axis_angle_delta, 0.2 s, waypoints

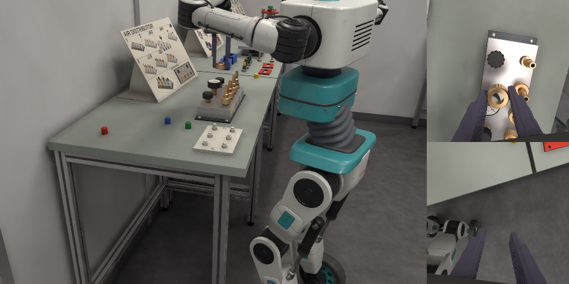R 299 -399 1028, 0 0 -100, -5 -100 0, 40. L 449 -26 1014, 0 1 -100, -77 -64 -1, 35. Base. Camera -396 1185 1390, 53 -73 -43, -81 -59 2

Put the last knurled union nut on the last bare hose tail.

right position: 0.0 0.0 0.0; rotation: 0.90 -0.44 -0.07 0.1
left position: -1.8 -4.0 0.7; rotation: -0.04 -0.02 1.00 10.6; gripper: 2.2
base: 0.0 0.0 0.0
